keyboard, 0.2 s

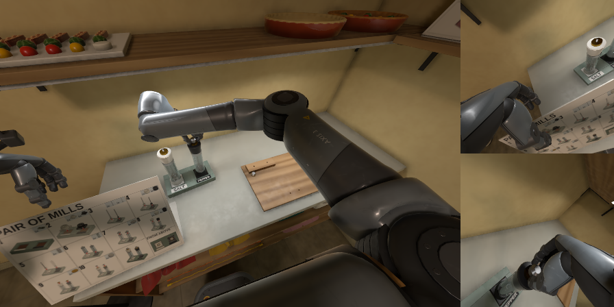R -154 423 477, 0 100 0, 72 0 69, 21, tips 16 27 124, 25 65 126, 6 63 124, -14 43 57. L -448 347 190, 18 94 -30, 50 -35 -79, 59, tips 17 -9 124, 27 -85 125, 6 -85 125, -16 -85 121. Base. Head -16 47. Camera 684, 0 73 68, 100 0 0

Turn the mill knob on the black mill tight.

R> r1 w1 q14 z4 thumb 0 -2 0 index 0 2 0 middle 0 2 0
